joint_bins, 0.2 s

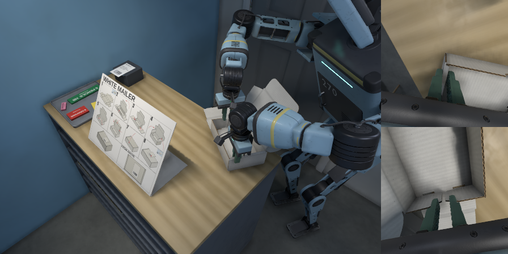R joints 125 30 -107 99 95 -77 -20, 506 -128 70, 1 -1 -100, 100 -3 1, 20. L joints 127 19 -111 83 -79 75 59, 555 92 70, 0 2 -100, -4 -100 -2, 10. Torso joints 402. Base. Camera 864 635 836, -17 -69 -71, -97 26 -2

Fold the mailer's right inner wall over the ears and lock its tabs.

128 128 128 128 128 128 128 53 126 129 128 127 127 125 127 20 128 128 128 128
